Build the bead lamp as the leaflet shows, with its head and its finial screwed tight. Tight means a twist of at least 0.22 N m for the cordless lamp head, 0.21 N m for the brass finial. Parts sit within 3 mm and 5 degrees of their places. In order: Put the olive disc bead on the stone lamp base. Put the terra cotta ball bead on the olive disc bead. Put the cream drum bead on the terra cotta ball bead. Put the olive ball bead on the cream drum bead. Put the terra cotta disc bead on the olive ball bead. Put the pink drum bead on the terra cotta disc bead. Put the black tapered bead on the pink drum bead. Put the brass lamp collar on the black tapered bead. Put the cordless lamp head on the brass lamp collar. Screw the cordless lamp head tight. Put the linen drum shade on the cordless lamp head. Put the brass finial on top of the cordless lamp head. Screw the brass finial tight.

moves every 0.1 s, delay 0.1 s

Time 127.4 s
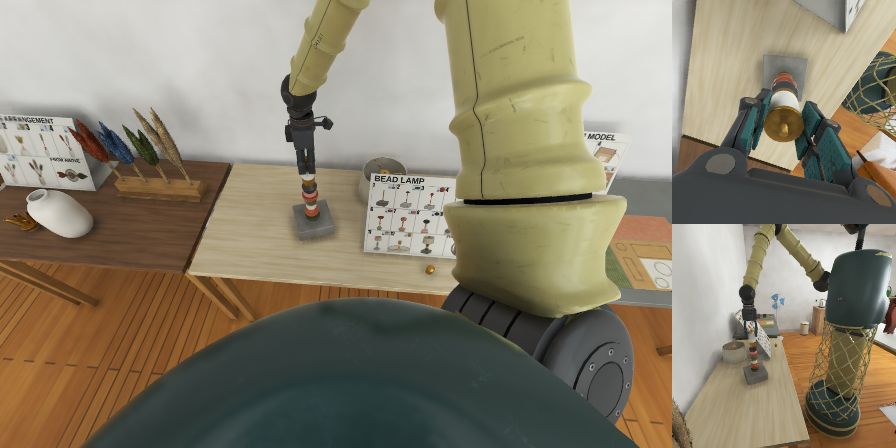C555 R476647413499600500497500400040e530492367 E470555

R501499499500514499500
hold
hold
R500499499500500500500
hold
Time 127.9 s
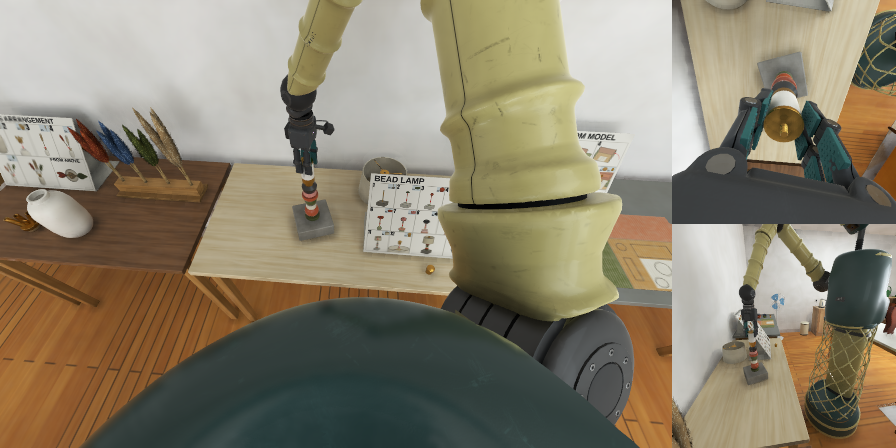C555 R476647413499600500474500403040e524490364 E470555

hold
hold
R500499499500500500500
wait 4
R500499499500488499515
R501499499500475499513
R501499500499462500500
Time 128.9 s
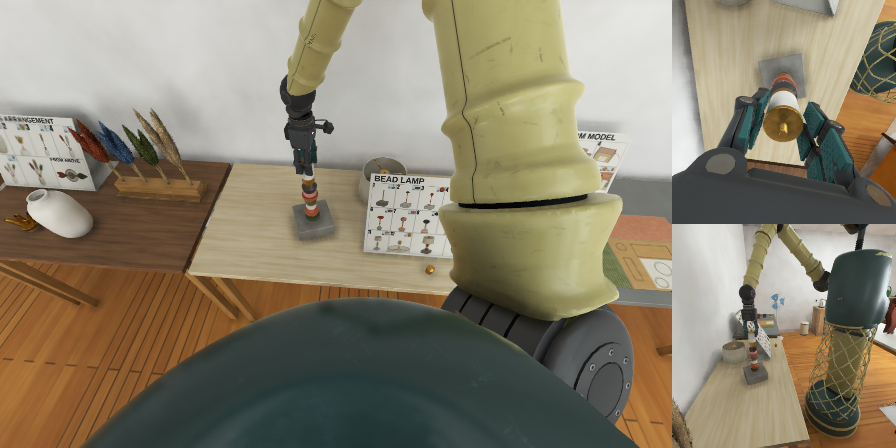C555 R476647413500600500486500401054e525490365 E470555

R500500500499452500500
R500500500500448500500
R500500499500447501500
R499500499499447501500e534518514
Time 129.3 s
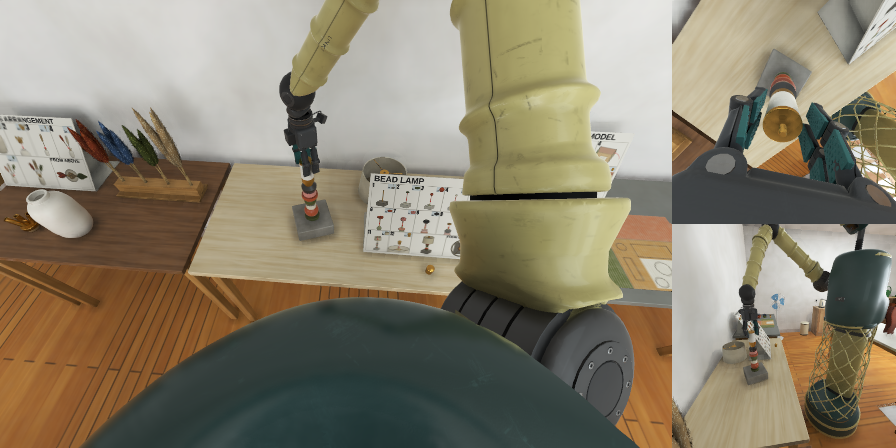C555 R476647413500600500555500416053e537495370 E470555

R500500500500447500500
R499500500500447500500
R499501499499447500500
R500500500499448501500
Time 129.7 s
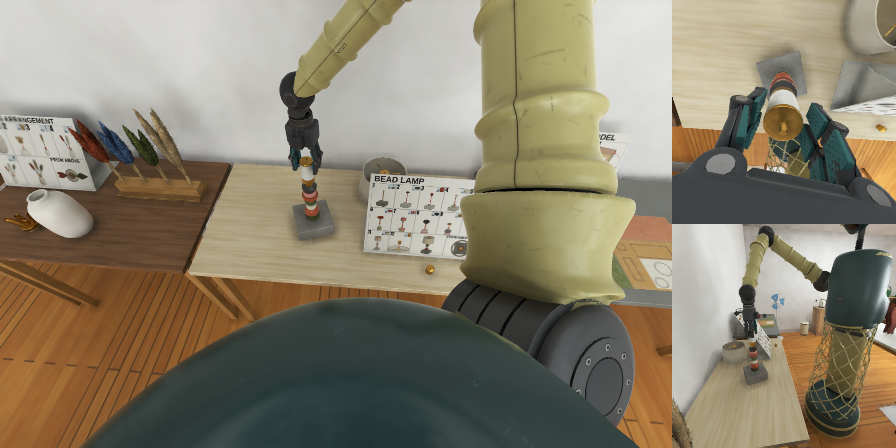C555 R476647413501600500600499491053e555506377 E470555

R500500500500448501500
R500500499500447501500
R499500499500447500500e517517506
R499500499500447500500
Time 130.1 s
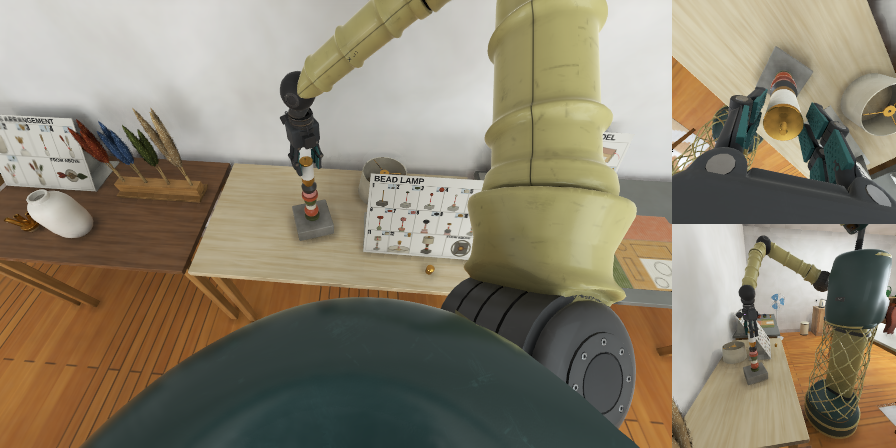C555 R476647413500600500582500558053e563513380 E470555

R499499499500447500500
R500500499499447500500
R500500500499448500500
R500500500500448501500
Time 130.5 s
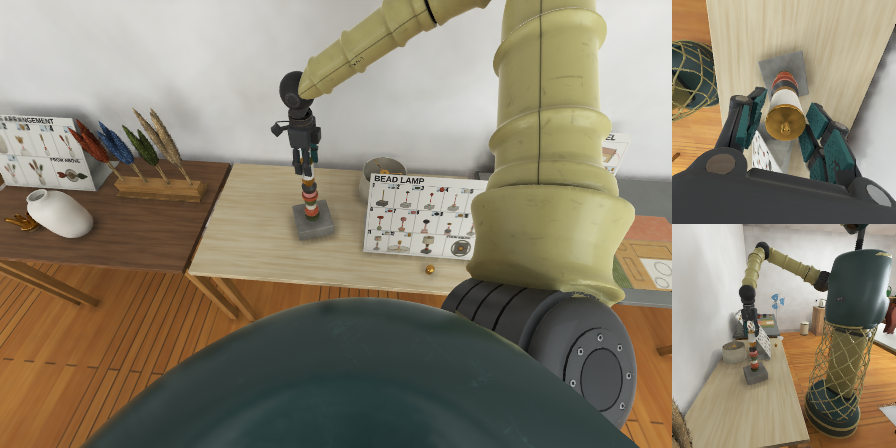C555 R476647413500600500516500599053e569520382 E470555

R500500500500447501500
R499500499500447500500
R499500499500447500500
R499500499499447500500
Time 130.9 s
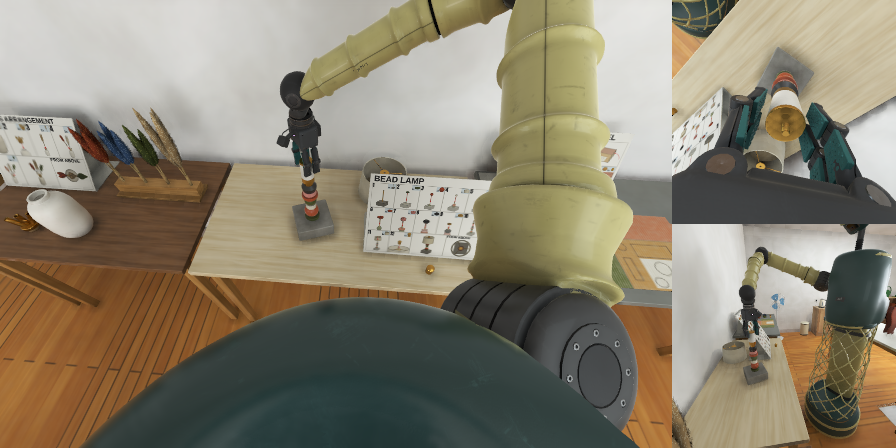C555 R476647413500600500440500580053e575526384 E470555

R500500500499447500500
R500500500500448500500
R500499499500449500500
R499500499500450500500
